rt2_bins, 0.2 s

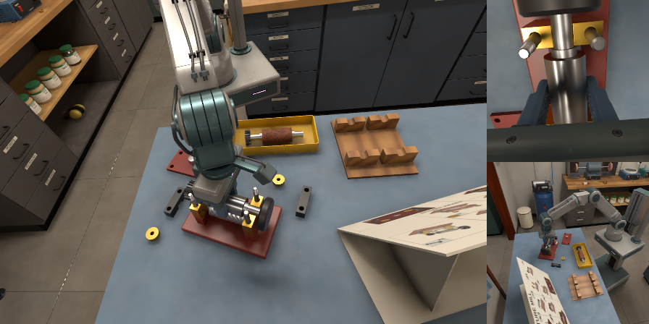R 662 -116 91, -2 -4 -100, 76 -65 1, 39. Camera 947 -119 548, -62 11 -77, 32 94 -12

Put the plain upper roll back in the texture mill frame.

0 128 127 125 133 124 128 189
